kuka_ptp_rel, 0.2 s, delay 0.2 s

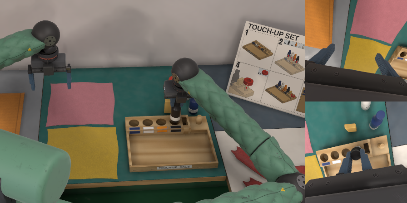R joints 54 67 -43 111 -110 90 -144, 761 -475 950, 34 0 -94, -1 -100 0, 22. L joints 87 22 -75 92 -93 103 -110, 799 -39 1017, 0 0 -100, 0 -100 0, 110. Torso joints 582. Base. Camera -585 -182 2127, 75 -11 -65, -11 -99 5

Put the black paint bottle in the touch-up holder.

R: PTP_REL {A1 -1.01, A2 0.07, A3 -0.45, A4 -0.06, A5 -0.71, A6 -1.27, A7 0.09}
R: GRIP(0.1)
